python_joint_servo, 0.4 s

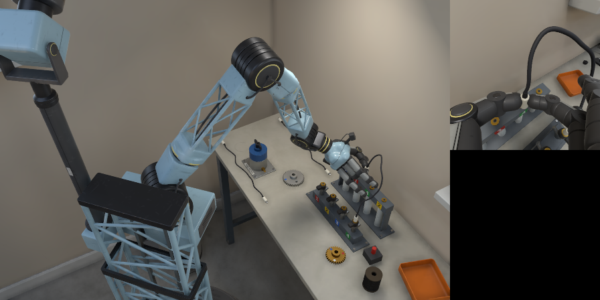R joints 52 36 13 122 56 -50 60, 498 -590 256, 10 -85 -51, -99 -15 4, 6, tips 0 -16 157, 30 95 177, 0 13 159, -30 95 177. Torso joints 634. Base. Camera -743 -604 1523, 65 31 -70, 36 -93 -7
arm.servo_j([0.911, 0.629, 0.233, 2.131, 0.980, -0.873, 1.046])
arm.gripper.move(0.006)
arm.move_thumb(0.000, -0.016, 0.157)
arm.move_index(0.030, 0.095, 0.177)
arm.move_middle(0.000, 0.013, 0.159)
arm.move_ring(-0.030, 0.095, 0.177)
torso.move(0.634)
base.move(0.000, 0.000, 0.000)

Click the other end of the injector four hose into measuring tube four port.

arm.servo_j([0.964, 0.775, 0.211, 2.128, 0.573, -1.036, 1.285])
arm.gripper.move(0.000)
arm.move_thumb(0.000, -0.002, 0.148)
arm.move_index(0.030, 0.095, 0.176)
arm.move_middle(0.000, -0.012, 0.143)
arm.move_ring(-0.030, 0.095, 0.176)
